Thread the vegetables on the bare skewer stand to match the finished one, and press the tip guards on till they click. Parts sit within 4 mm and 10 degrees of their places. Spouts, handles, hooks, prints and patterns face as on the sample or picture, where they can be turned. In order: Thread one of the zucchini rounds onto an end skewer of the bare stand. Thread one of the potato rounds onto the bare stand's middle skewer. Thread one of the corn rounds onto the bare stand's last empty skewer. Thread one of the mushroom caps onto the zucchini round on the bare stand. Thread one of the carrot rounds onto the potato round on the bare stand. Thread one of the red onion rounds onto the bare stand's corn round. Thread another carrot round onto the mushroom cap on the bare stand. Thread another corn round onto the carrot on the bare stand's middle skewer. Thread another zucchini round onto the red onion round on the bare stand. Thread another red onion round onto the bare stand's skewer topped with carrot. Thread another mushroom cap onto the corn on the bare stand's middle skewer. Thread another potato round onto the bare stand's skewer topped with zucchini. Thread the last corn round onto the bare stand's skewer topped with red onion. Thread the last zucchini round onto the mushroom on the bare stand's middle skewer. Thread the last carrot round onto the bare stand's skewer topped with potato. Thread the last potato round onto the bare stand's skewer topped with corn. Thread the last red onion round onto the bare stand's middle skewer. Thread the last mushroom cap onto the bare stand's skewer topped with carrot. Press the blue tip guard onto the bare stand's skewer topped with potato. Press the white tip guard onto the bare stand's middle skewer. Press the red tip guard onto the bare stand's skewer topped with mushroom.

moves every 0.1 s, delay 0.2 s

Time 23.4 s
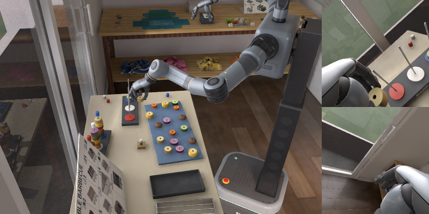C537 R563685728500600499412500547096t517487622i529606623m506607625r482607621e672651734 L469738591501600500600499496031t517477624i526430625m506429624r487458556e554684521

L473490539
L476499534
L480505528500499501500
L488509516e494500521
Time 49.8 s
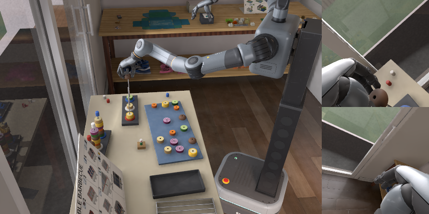C537 R563685728500600499412500547096t517487622i529606623m506607625r482607621e672651734 L450735639500600501600500497034t517479624i526428625m506429625r487459561e539686573

L500505500
L500504500t501495499i500503499
L500504500
hold
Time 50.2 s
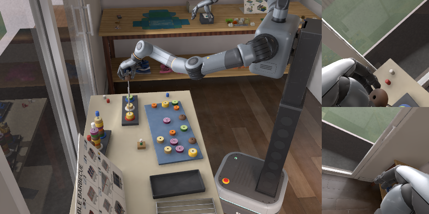C537 R563685728500600499412500547096t517487622i529606623m506607625r482607621e672651734 L450737639500600501600500497034t517479624i526428625m506429624r487459561e540687574

L500503500
hold
Lt501496500i500501500m500502500
L500501500t500499500m500501500e498497499
L500500500t500501500i500499500m500499500
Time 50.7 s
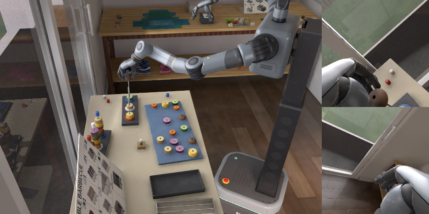C537 R563685728500600499412500547096t517487622i529606623m506607625r482607621e672651734 L450737639500600501600500497033t517479623i526429624m506429624r487459561e540687574

Lt500501500i500499500m500499500
Lt500502500i500498500m500498500
Lt500502500i500497500m500497500
L500499500t500504500i500496500m500496500
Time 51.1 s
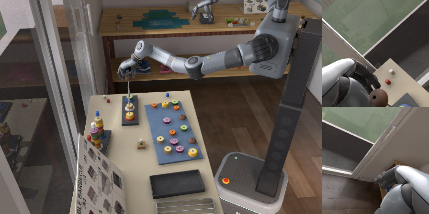C537 R563685728500600499412500547096t517487622i529606623m506607625r482607621e672651734 L450737639501600501600499497036t517481624i526428624m506428624r487459561e539687573

L500494500
L500489500t500502500i500498500m500497500r500501502
L500484501i500498500m500497500r500501504
L500482502499499500500t500495500i500502500m500503500r500501505
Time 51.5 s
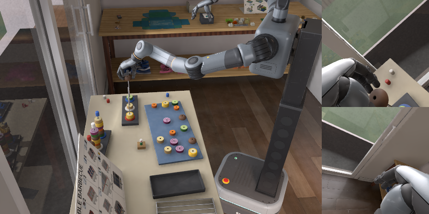C537 R563685728500600499412500547096t517487622i529606623m506607625r482607621e672651734 L450736639501600501600499497043t517484624i526424624m506425624r487459561e539686573

L500488502t500490500i499508500m500510500r500500504
L500497501t500487500i499511500m500512500
Lt500488500i499511500m500512500
L500502500t500494500m500505500
